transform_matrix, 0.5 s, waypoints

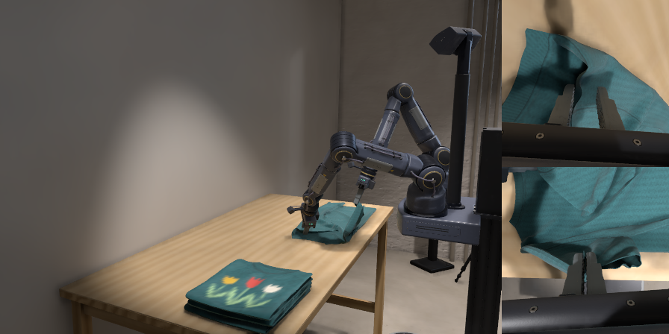R 364 18 151, 30 15 -94, 7 -99 -14, 3. L 560 144 28, 33 -47 -82, 47 -67 57, 27. Base. Camera -111 1884 604, 47 -87 -16, -88 -48 0
right matrix: 0.951 0.066 0.302 0.364 0.021 -0.988 0.151 0.018 0.308 -0.137 -0.941 0.151; gripper: 0.003
left matrix: 0.817 0.473 0.328 0.560 0.576 -0.669 -0.469 0.144 -0.002 0.573 -0.820 0.028; gripper: 0.027
base: 0.000 0.000 0.000

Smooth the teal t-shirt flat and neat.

right gripper: 0.000
left matrix: 0.817 0.472 0.330 0.556 0.576 -0.672 -0.465 0.149 0.003 0.570 -0.822 0.023; gripper: 0.004
